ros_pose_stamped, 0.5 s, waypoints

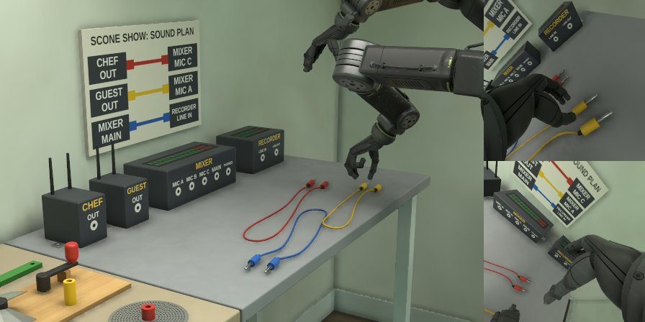R 568 -61 316, 0 0 -100, 100 0 0, 81, tips 13 -10 103, 18 89 104, 3 90 105, -11 90 102, -24 88 86. L 463 -89 43, 0 -3 -100, -99 -11 0, 25, tips 13 -21 105, 20 -58 106, 5 -58 105, -8 -34 56, -18 -33 50. Base. Camera -198 1599 533, 51 -83 -25, -85 -52 -1
right_pose: {position: {x: 0.5683, y: -0.0614, z: 0.3156}, orientation: {x: -0.708, y: -0.707, z: 0.001, w: 0.001}}
right_gripper: {position: 0.0806}
right_thumb: {thumb_x: 0.0125, thumb_y: -0.0103, thumb_z: 0.1033}
right_index: {index_x: 0.0178, index_y: 0.0890, index_z: 0.1043}
right_middle: {middle_x: 0.0033, middle_y: 0.0896, middle_z: 0.1053}
right_ring: {ring_x: -0.0106, ring_y: 0.0899, ring_z: 0.1022}
right_little: {little_x: -0.0237, little_y: 0.0878, little_z: 0.0858}
left_pose: {position: {x: 0.4632, y: -0.0886, z: 0.0434}, orientation: {x: 0.745, y: -0.667, z: 0.012, w: 0.012}}
left_gripper: {position: 0.0246}
left_thumb: {thumb_x: 0.0128, thumb_y: -0.0205, thumb_z: 0.1047}
left_index: {index_x: 0.0195, index_y: -0.0578, index_z: 0.1057}
left_middle: {middle_x: 0.0052, middle_y: -0.0576, middle_z: 0.1054}
left_ring: {ring_x: -0.0085, ring_y: -0.0339, ring_z: 0.0556}
left_little: {little_x: -0.0179, little_y: -0.0330, little_z: 0.0501}
base: {forward: 0.0000, left: 0.0000, turn_left: 0.000}

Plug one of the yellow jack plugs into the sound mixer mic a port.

right_pose: {position: {x: 0.5691, y: -0.0614, z: 0.3150}, orientation: {x: -0.708, y: -0.707, z: 0.001, w: 0.000}}
left_pose: {position: {x: 0.4662, y: -0.0942, z: 0.0099}, orientation: {x: 0.748, y: -0.663, z: 0.011, w: 0.011}}
left_gripper: {position: 0.0244}
left_thumb: {thumb_x: 0.0129, thumb_y: -0.0203, thumb_z: 0.1048}
left_index: {index_x: 0.0195, index_y: -0.0580, index_z: 0.1057}
left_middle: {middle_x: 0.0052, middle_y: -0.0570, middle_z: 0.1049}
left_ring: {ring_x: -0.0086, ring_y: -0.0343, ring_z: 0.0556}
left_little: {little_x: -0.0180, little_y: -0.0329, little_z: 0.0496}
